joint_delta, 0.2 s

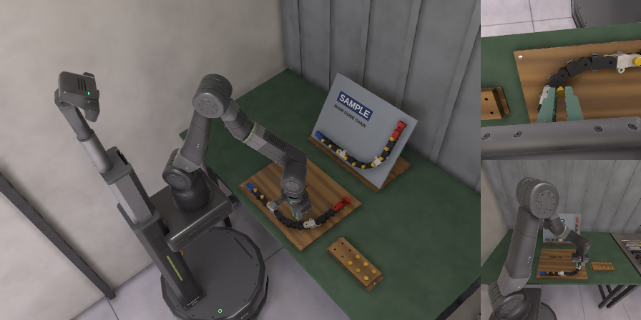R joints 51 35 96 0 49 130, 293 -387 84, 0 0 -100, 0 100 0, 13. Torso joints 481. Base. Camera -204 -1047 1393, 29 59 -76, 80 -59 -15

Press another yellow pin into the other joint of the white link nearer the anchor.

R467446598502460531494 B500500500
